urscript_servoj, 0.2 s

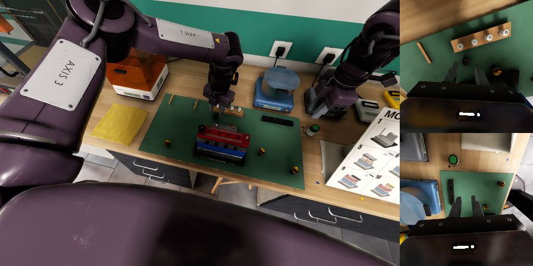R joints 123 40 -128 91 -74 24 39, 530 -266 945, 0 0 -100, -99 -13 0, 24. L joints 102 8 -124 72 -63 21 -45, 556 53 822, 0 0 -100, -37 -93 0, 38. Torso joints 664. Base. Camera 122 15 1359, 49 13 -86, 24 -97 0
servoj([2.1547, 0.7023, -2.2332, 1.5958, -1.2999, 0.4236, 0.6797]) # right
rq_move(200) # right
servoj([1.7884, 0.1316, -2.1579, 1.2641, -1.0949, 0.3643, -0.7885]) # left
rq_move(166) # left
set_torso([0.664])
set_base([0.000, 0.000, 0.0000])

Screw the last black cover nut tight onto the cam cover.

servoj([1.7709, 0.1264, -2.1643, 1.2533, -1.0834, 0.3554, -0.7915]) # left
set_base([0.000, 0.000, 0.0004])
